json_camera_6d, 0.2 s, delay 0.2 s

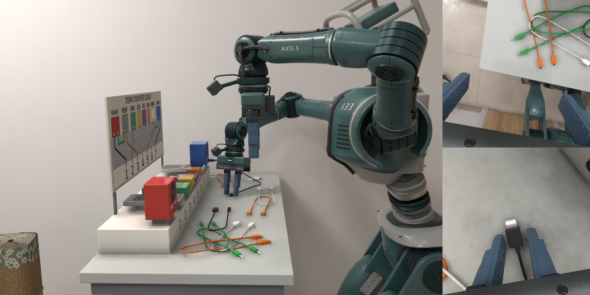R 34 151 1596, -8 100 -2, -82 -6 57, 27. L 72 1 1014, 3 99 14, 9 -14 99, 110. Base. Camera 392, -3 -99 -14
{"right": {"position": [0.034, 0.151, 1.596], "rotation": [-0.569, -0.061, -0.820, -0.818, -0.056, 0.572], "gripper": 0.027}, "left": {"position": [0.072, 0.001, 1.014], "rotation": [-0.995, 0.016, 0.097, 0.093, -0.144, 0.985], "gripper": 0.110}, "base": [0.000, 0.000, 0.000]}

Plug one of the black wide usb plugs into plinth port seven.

{"right": {"position": [0.034, 0.151, 1.596], "rotation": [-0.570, -0.061, -0.820, -0.818, -0.056, 0.573], "gripper": 0.000}, "left": {"position": [0.072, 0.001, 1.014], "rotation": [-0.995, 0.016, 0.097, 0.093, -0.144, 0.985], "gripper": 0.110}, "base": [0.000, 0.000, 0.000]}
